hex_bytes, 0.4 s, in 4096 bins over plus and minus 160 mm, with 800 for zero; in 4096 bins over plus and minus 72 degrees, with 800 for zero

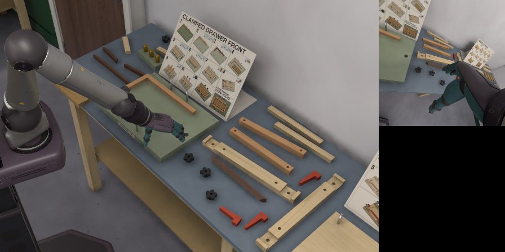R -94 1206 1139, 2 100 0, 94 -2 33, 96, tips 15 -12 123, 21 106 124, 4 106 125, -13 107 122, -28 104 102. Base. Camera 1440, 0 71 70, 100 0 0

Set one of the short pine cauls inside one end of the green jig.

C429A18307CF7F5878000800800800800800800800800800800800800800800800800800800
